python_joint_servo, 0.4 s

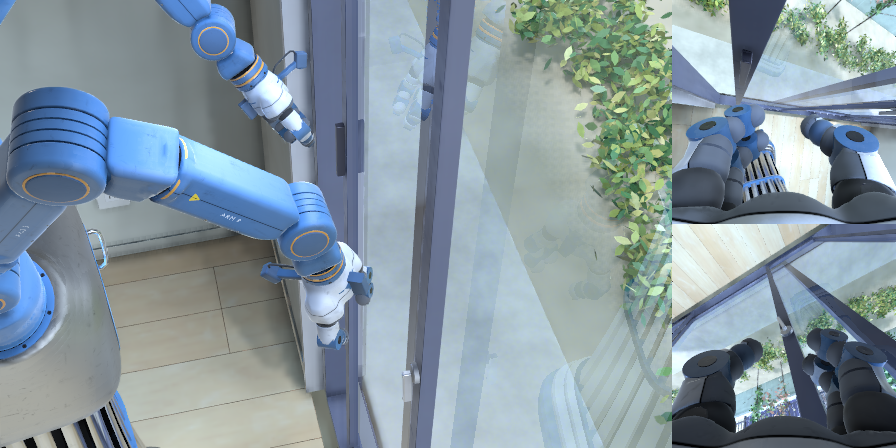R joints 13 19 -6 112 -20 32 -56, 465 -329 1210, 25 3 -97, 61 78 18, 40, tips 0 -32 116, 15 30 117, -15 30 117. L joints 3 39 5 113 -15 0 107, 547 86 1148, 47 -36 -81, 2 -91 41, 32, tips 0 28 116, 15 -27 118, -15 -27 118. Torso joints 404. Camera 153 -1141 2367, 23 62 -75, 93 -36 -1
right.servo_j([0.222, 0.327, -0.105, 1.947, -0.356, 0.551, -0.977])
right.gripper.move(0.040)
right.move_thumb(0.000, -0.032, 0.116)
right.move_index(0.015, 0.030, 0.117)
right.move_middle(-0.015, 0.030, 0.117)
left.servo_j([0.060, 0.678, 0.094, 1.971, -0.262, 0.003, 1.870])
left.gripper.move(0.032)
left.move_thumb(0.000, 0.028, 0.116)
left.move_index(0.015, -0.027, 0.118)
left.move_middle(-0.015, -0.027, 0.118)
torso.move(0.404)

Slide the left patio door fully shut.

right.servo_j([0.166, 0.357, -0.178, 2.031, -0.334, 0.337, -0.732])
right.gripper.move(0.026)
right.move_thumb(0.000, -0.027, 0.116)
right.move_index(0.015, 0.025, 0.117)
right.move_middle(-0.015, 0.025, 0.117)
left.servo_j([-0.021, 0.782, -0.019, 2.055, -0.184, -0.405, 1.847])
left.gripper.move(0.022)
left.move_thumb(0.000, 0.023, 0.116)
left.move_index(0.015, -0.021, 0.117)
left.move_middle(-0.015, -0.021, 0.117)
